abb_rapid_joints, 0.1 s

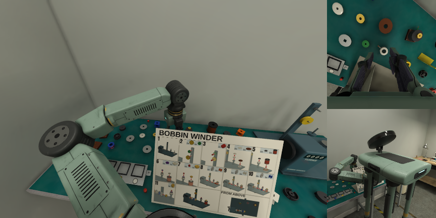R joints -65 99 71 123 79 97 -89, 637 15 129, 13 0 -99, 48 -87 6, 42. Torso joints 608. Base. Camera 243 12 554, 80 11 -58, 14 -99 0
MoveAbsJ [-65.1,99.0,70.9,123.0,78.6,97.0,-89.2], vmax, fine, tool0;
g_MoveTo 42.0;
Set_torso [608.3];
Set_base [0.0,0.0,0.0];

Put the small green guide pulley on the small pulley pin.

MoveAbsJ [-69.7,97.9,75.6,121.2,77.8,97.0,-83.7], vmax, fine, tool0;
Set_torso [609.4];
Set_base [-0.1,-0.1,0.0];
